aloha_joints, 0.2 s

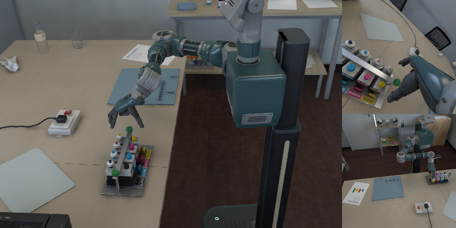R joints 85 40 -88 124 50 -92 90, 496 -56 889, 0 0 -100, 99 -13 0, 96, tips 15 -12 123, 23 104 125, 6 106 125, -10 40 66, -21 39 60. Torso joints 600. Base. Camera 311 1151 1768, 1 -82 -57, -100 3 -5
[1.492, 0.702, -1.534, 2.161, 0.866, -1.603, 1.572, 1.00, 0.015, -0.012, 0.123, 0.023, 0.104, 0.125, 0.006, 0.106, 0.125, -0.010, 0.040, 0.066, -0.021, 0.039, 0.060, 0.600, 0.000, 0.000, 0.000]

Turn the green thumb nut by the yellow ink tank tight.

[1.489, 0.732, -1.532, 2.169, 0.868, -1.541, 1.494, 0.95, 0.015, -0.003, 0.124, 0.023, 0.099, 0.125, 0.006, 0.100, 0.125, -0.010, 0.040, 0.066, -0.021, 0.039, 0.060, 0.600, 0.000, 0.000, 0.000]
